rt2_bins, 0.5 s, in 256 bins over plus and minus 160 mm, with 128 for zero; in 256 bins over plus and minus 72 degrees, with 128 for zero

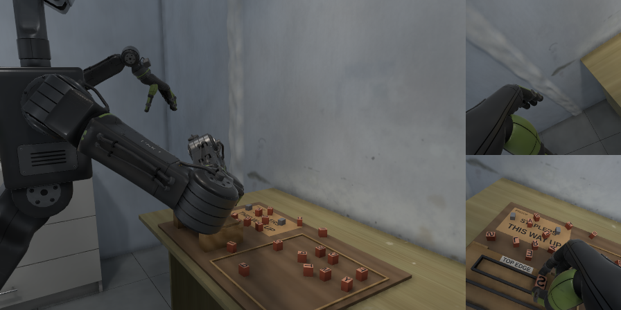R 443 -86 106, -9 35 -93, 99 -3 -10, 8, tips 15 30 124, 15 62 125, 7 45 63, -10 42 56, -22 42 51. L 461 420 354, -1 0 -100, -100 -9 1, 96, tips 15 12 123, 21 -106 124, 4 -106 125, -13 -107 122, -28 -104 102. Base. Camera -33 -952 462, 50 84 -20, 86 -52 -1

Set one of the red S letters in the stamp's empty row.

0 129 127 124 128 123 128 255 128 128 128 128 128 128 128 128 128 128 128 128 128 128 128 128 128 128 128 128 128 0 128 128 128 128 128 128 128 128 128 128 128 128 128 128 128 128 128 128
